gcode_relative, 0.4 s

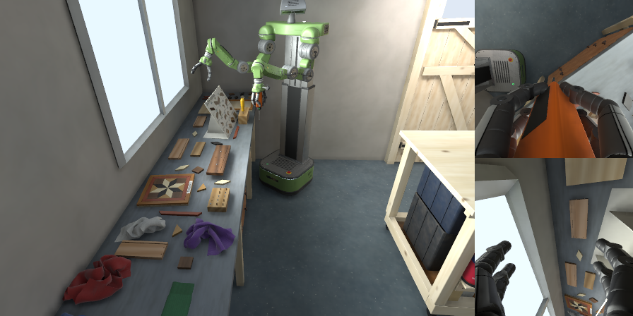R 622 -420 1176, 44 -18 -88, -49 77 -40, 118, tips 19 -68 147, 18 67 147, -18 67 147, -18 -67 147. L 567 128 1048, 1 4 -100, 100 -1 1, 14, tips 20 14 144, 18 -15 145, -18 -20 146, -18 20 146. Base. Camera 1995 1327 1729, -60 -61 -51, -69 72 -5

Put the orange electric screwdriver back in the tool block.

T1 G91 G1 X-0.2 Y-0.4 Z-0.1 A0.0 B0.0 C0.0 S118.0
T2 G91 G1 X-18.0 Y-26.8 Z1.8 A-1.5 B3.7 C8.8 S0.0
